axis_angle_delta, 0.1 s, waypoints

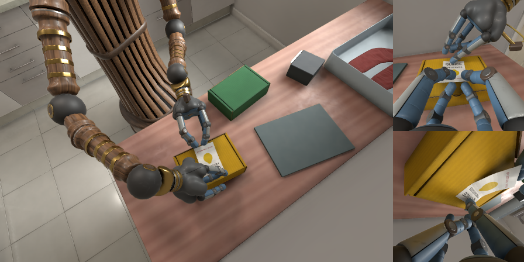R 831 -428 879, 38 51 -77, 35 70 63, 0, tips 0 26 161, 30 6 190, -1 35 190, -32 3 190. L 714 -348 890, 75 -59 -31, -27 -70 67, 23, tips 0 21 178, 21 0 178, 0 -21 179, -21 0 179. Base. Camera 925 -576 1575, -32 34 -89, 82 57 -8

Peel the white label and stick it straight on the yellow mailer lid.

right position: 0.0 -0.1 -0.8; rotation: -0.99 -0.13 0.06 1.4; thumb: 0.0 0.1 -0.1; index: 1.2 -2.5 0.0; middle: 0.0 -0.2 0.0; ring: 0.0 0.0 0.0
left position: 0.0 -0.1 0.0; rotation: -0.01 0.09 1.00 0.4; gripper: 2.3; thumb: 0.0 -0.1 0.0; index: 0.1 0.0 0.0; middle: 0.0 0.0 0.0; ring: 0.0 0.0 0.0
base: -0.1 0.0 0.1
